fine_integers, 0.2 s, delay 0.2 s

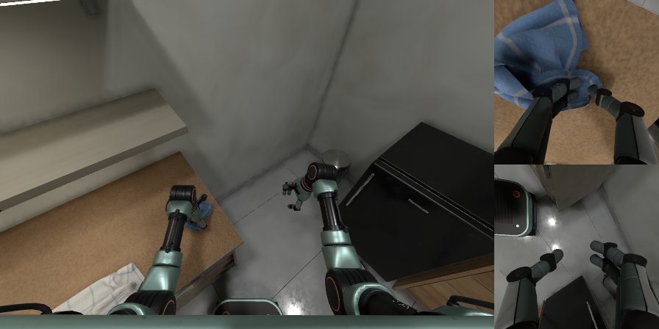R 526 -177 892, 14 27 -95, 98 12 18, 40, tips 0 -29 145, 12 28 146, -12 28 146. L 453 215 818, 1 1 -100, -61 -79 -2, 12, tips 0 27 146, 12 -1 147, -12 -4 147. Base. Head 0 50. Camera 130 0 1593, 64 0 -77, 0 -100 0
52596,-17702,89192,-19836,-23045,-4587,4005,0,-2894,14539,1152,2828,14646,-1151,2813,14635,45276,21543,81792,-29575,10046,-130,1171,0,2655,14564,1152,-86,14698,-1152,-367,14683,0,0,0,16,8712

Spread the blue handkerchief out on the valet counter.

52624,-17710,89170,-19838,-23047,-4579,4052,0,-2965,14565,1152,2855,14679,-1151,2819,14617,45214,21561,81732,-29574,10059,-96,0,0,-98,13453,1151,1914,13572,-1152,1559,13668,-4,3,-1,10,8713
